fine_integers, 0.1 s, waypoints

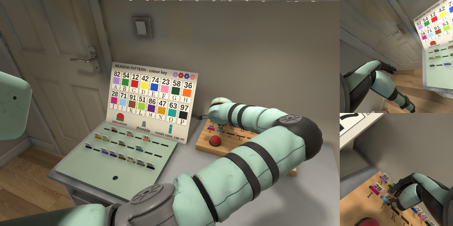R 557 -546 70, 13 -8 -99, 81 -57 15, 12, tips 12 27 104, 20 51 105, 4 51 105. L 447 123 344, 0 1 -100, -98 -19 0, 81, tips 13 10 103, 18 -89 104, 3 -90 105. Base. Camera -72 -242 639, 80 -12 -59, -18 -98 -5
55711,-54593,7042,26695,13859,1238,1151,1201,2688,10395,1995,5090,10509,442,5108,10518,44677,12268,34430,-24166,20007,54,8060,1270,1030,10332,1783,-8902,10427,340,-8951,10525,0,0,0

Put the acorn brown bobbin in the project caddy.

53947,-52711,8365,26739,13834,1210,1314,1212,2575,10394,1998,5223,10517,445,5206,10524,44670,12323,34424,-24082,20191,83,8060,1270,1030,10332,1783,-8902,10427,340,-8951,10525,0,1,0
